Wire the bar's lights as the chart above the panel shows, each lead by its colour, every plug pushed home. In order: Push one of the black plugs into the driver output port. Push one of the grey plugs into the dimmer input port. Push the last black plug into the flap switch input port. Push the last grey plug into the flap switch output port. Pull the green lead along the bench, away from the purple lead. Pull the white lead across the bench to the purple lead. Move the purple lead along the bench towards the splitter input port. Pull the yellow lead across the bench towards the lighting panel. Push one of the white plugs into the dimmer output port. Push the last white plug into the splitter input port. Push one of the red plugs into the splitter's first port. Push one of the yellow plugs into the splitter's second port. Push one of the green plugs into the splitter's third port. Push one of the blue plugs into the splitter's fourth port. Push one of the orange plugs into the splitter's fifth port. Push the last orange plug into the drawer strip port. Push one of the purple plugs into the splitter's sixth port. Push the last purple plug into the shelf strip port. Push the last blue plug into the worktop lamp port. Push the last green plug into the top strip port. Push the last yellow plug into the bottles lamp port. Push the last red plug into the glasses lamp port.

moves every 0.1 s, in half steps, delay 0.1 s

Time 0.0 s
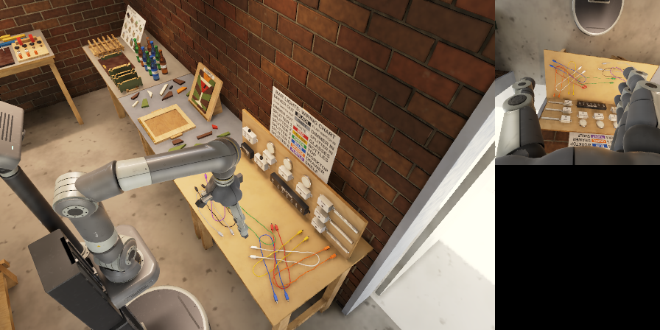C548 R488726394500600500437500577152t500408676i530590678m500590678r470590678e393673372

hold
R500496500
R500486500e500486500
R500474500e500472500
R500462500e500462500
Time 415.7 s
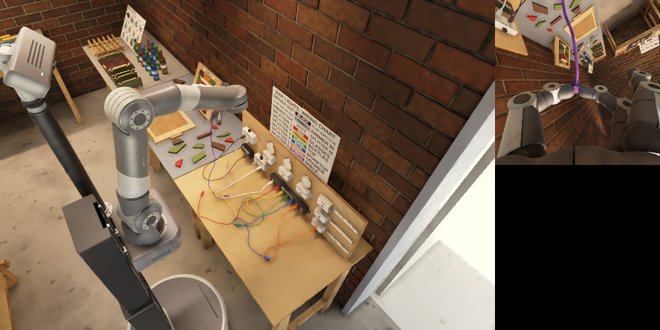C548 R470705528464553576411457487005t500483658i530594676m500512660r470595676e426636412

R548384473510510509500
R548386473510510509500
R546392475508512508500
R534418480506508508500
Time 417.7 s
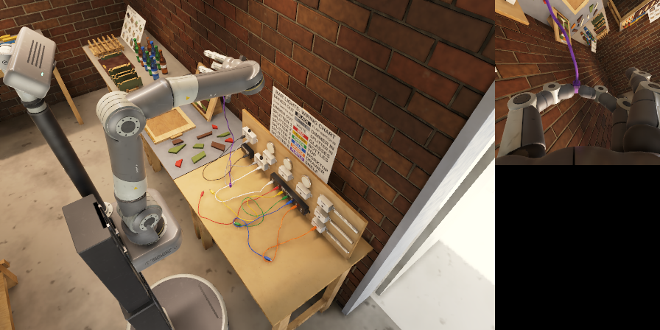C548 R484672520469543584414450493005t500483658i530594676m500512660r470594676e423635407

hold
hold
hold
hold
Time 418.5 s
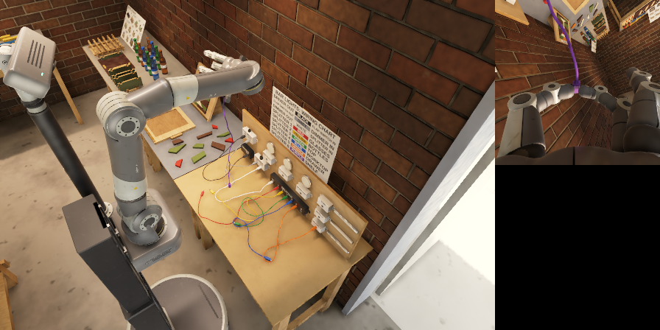C548 R484672520469543584414450493005t500483658i530594676m500512660r470594676e423635407

hold
hold
hold
hold
hold
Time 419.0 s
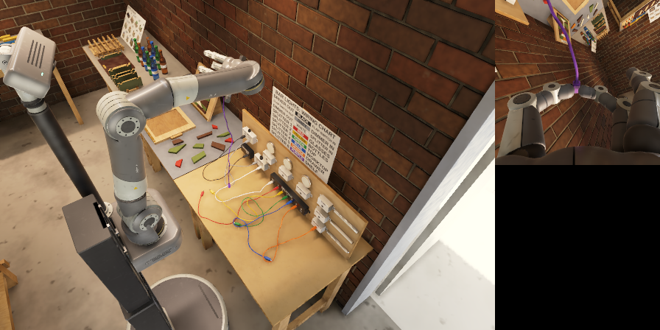C548 R484672520469543584414450493005t500483658i530594676m500512660r470594676e423635407

hold
hold
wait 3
R515502481502504499500
R533504461502508499500
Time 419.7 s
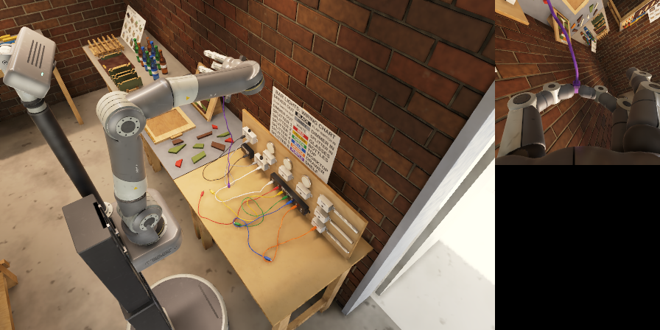C548 R484672520469543585413450494005t500483658i530594676m500512660r470594676e423635406

R545502446503510497500
R551504441503510497500
R553506439503510497500
R552506441502510494500
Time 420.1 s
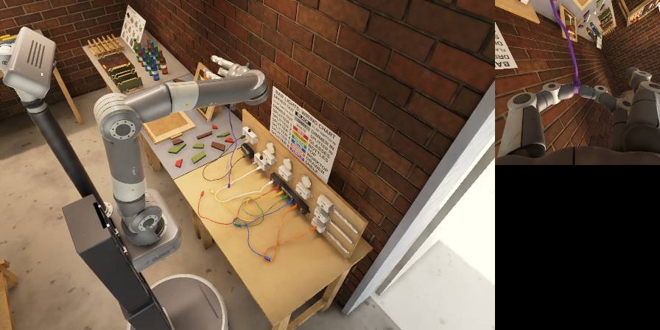C548 R494673508476542588412452499005t500483658i530594676m500512660r470594676e422635404

R553506439502512494500
R552506437503512497500
R552504437503510497500
R553504439503510495500
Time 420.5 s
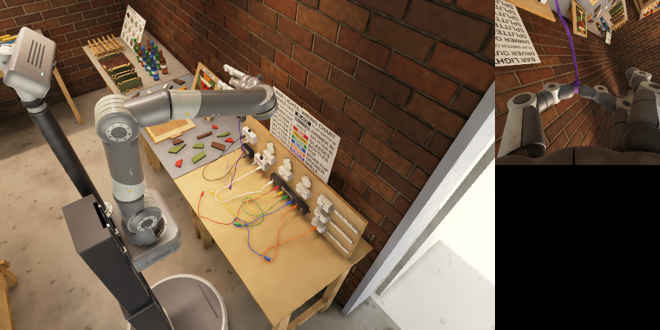C548 R506674494485540590411455506005t500483658i530594676m500512660r470594676e423635402

R554506442502510494500
R553506439501512496500
R553506439503512497500
R553506439503512495500
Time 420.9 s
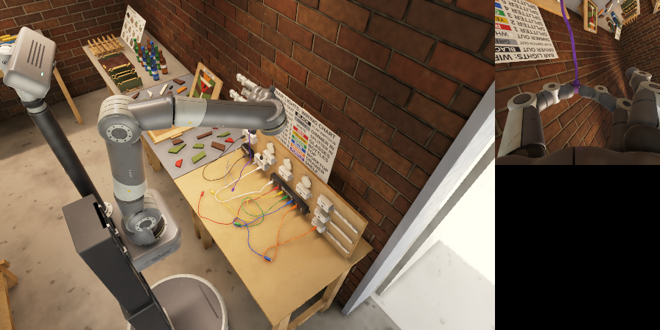C548 R518675481494539592410458512005t500483658i530594676m500512660r470594676e426635402

R552504441502510494500
R552506441501510496500
R552506441503512497500
R553504439503512495500
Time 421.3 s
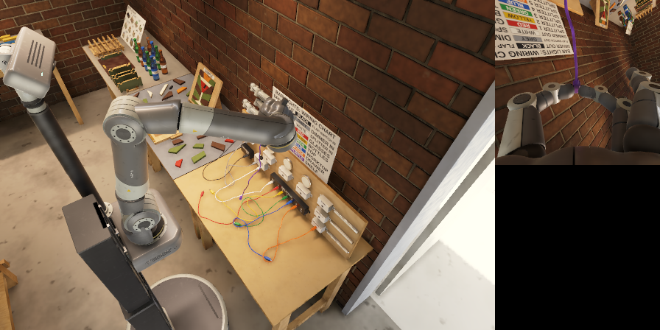C548 R530677468503537593410461519005t500483658i530594676m500512660r470594676e431636403

R551504439502512494500
R553506439502512494500
R553506439502510494500
R552506441501510496500e537512508
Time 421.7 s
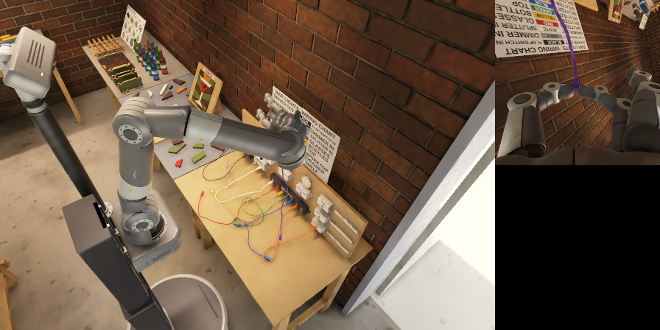C548 R542678454513535593410465526005t500483658i530594676m500512660r470594676e437638403

R555504440503512495500
R552506441503512495500m500488493
R551506439502512494500t500509494m500487492
R553506439502510494500
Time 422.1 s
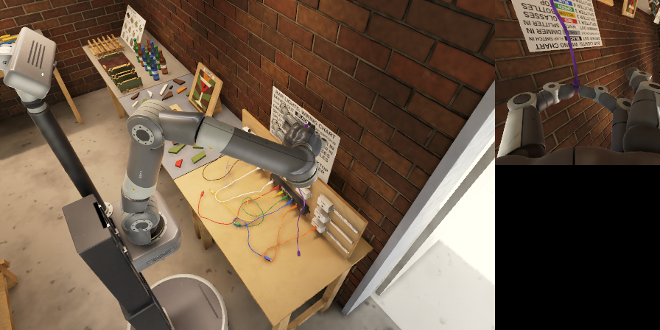C548 R554679441521534592411468532005t500483658i530594676m500512660r470594676e446641403

R554514442502508494500
R553526446500506494500t500510494m500485492
R547546456496498493500t500511493m500484491
R542564467494490492500
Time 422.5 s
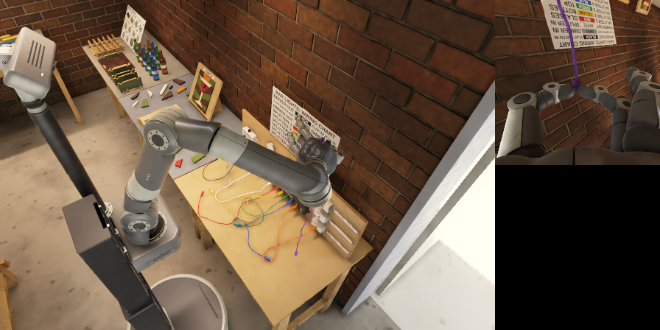C548 R565683428527533591411472536005t500483658i530594676m500511660r470594676e458646402

R537578477492486492500t500513492m500482489
R534584482492484492500t500514491m500479487
R529584485492482492500t500516490m500477485
R527584484490482489500t500516489m500476484
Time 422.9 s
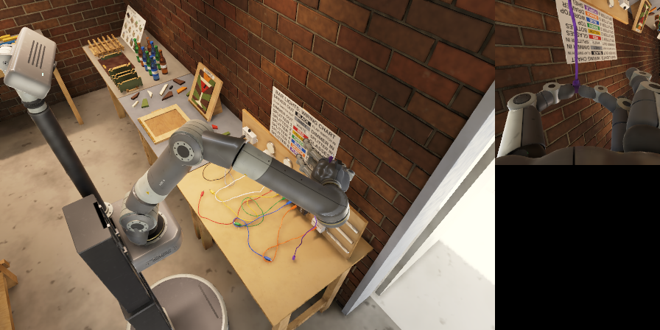C548 R573701423518537591406480527005t500483658i530594676m500511660r470594676e474656399

R529584485490484489500
R526586486490484491500
R518592488489488493500e548550506
R504598493486498496500
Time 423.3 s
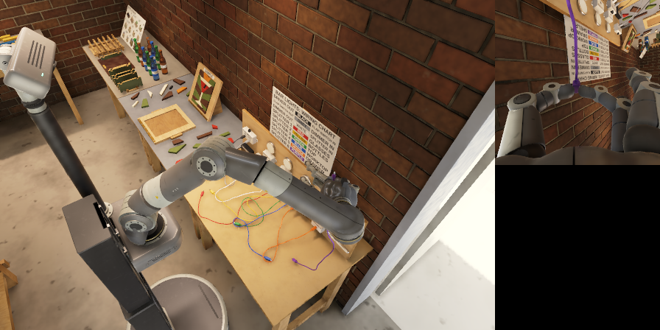C548 R579720420509543590402488515005t500483658i530594676m500511660r470594676e486668397

R478592505484512504500
R455582513481524510500
R438576517480534513500
R430578521481540518500
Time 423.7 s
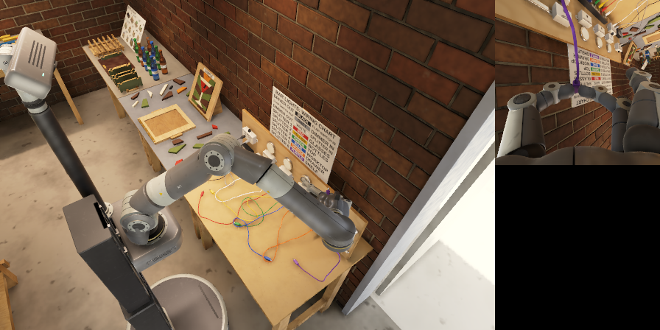C548 R573740421516553583405487527005t500483658i530594676m500511660r470594676e481664411

R426584522480542522500e436462589
R420588523481544526500e436472587
R416594528482544528500
R420598531486542531500
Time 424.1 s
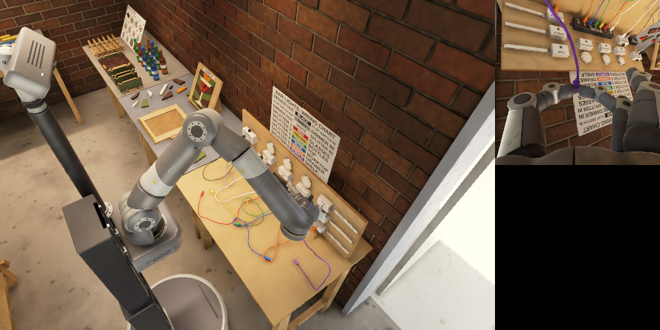C548 R557760425531567568422477558005t500483658i530594676m500511660r470594676e468657429

R432602532488538530500
R449610536489526528500e496528563
R466614543488514524500e520550565
R483618549487502519500e536566561
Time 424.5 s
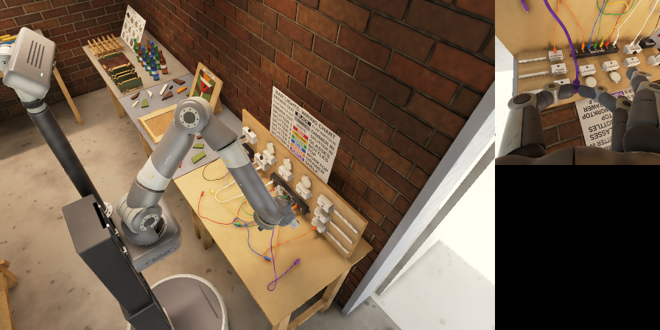C548 R543783433531579554444469577005t500483658i530594676m500511660r470594676e466663442

R499618551488492515500e546580555
R511616552488484513500e549590550
R519614553487480511500e546594545
R523614556487478509500e541598542
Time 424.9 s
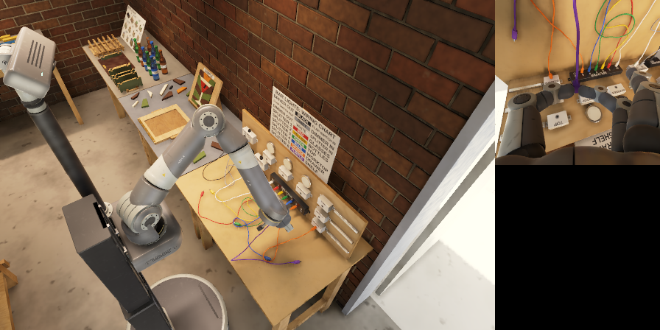C548 R543809444517586548442469576005t500483658i530594676m500511660r470594676e477682453

R525608556490478508500e537598532
R529598555497486505500e535588517
R534584552505498505500e539582500
R537568547514508508500
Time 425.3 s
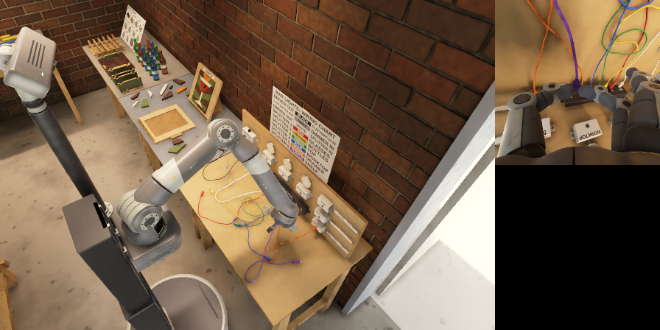C548 R549833456505589545435469569005t500483658i530594676m500511660r470594676e485702457

R538556543521516507500
R539546539526520505500
R536538536526522503500
R530528528522520502500
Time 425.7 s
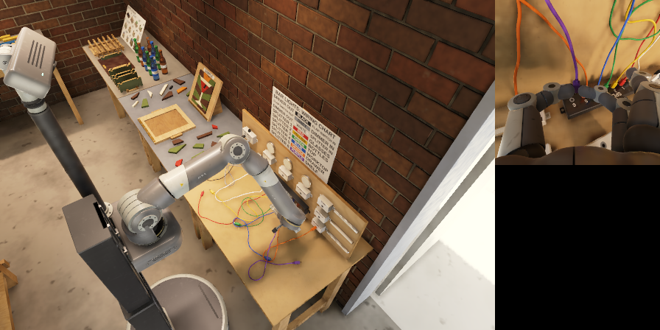C548 R557845466506582557445455570005t500483658i530594676m500511660r470594676e494714449

R523520523518516503500
R513508512
R505500503m500477485
Rt500513491i500498501m500482489r500498501
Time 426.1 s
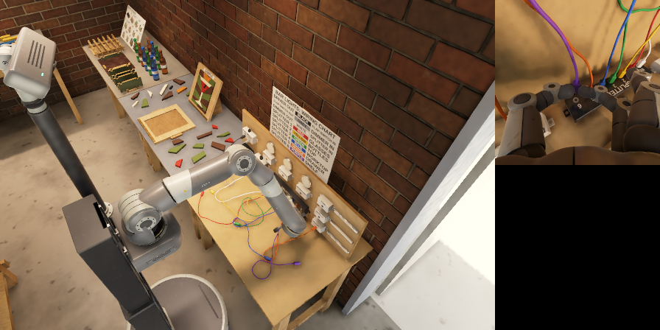C548 R561849470510576564453447570005t500483658i530594676m500511660r470594676e497718446

Rt500510493i500496502m500487493r500495502
Rt500508495i500497501m500490495r500497502
Ri500500501r500500501
Ri500502499r500502499
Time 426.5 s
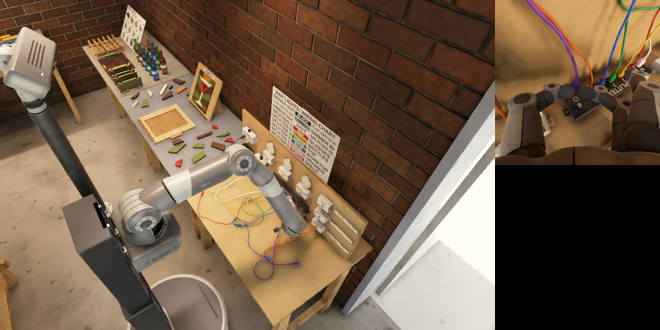C548 R561849470511576564452447570005t500483658i530591677m500511660r470591678e497718446

hold
hold
hold
R511498505500498500500
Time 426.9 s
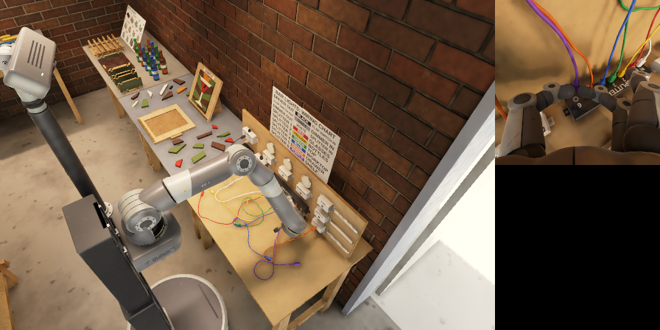C548 R561849470511576565452447570005t500483658i530593677m500511660r470593677e497718446

R522494512499496502500
R523496514
R521498514
R516500510
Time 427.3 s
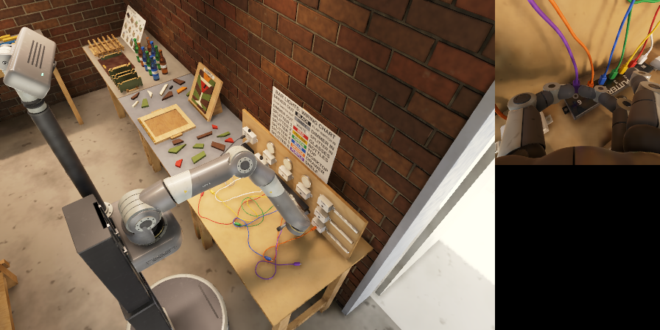C548 R565848473509576564452447569005t500483658i530593676m500511660r470593677e498720445

R512500509
R511500507
R509500506
R507500506
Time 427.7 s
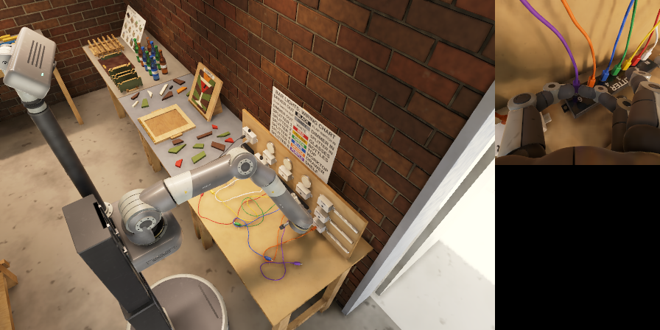C548 R568848474509576564452447569005t500483658i530593676m500511660r470593677e498722445

R505500505
R505498505
R507498506t500510494i500501500m500488494r500501500
R509498506t500511493m500485492
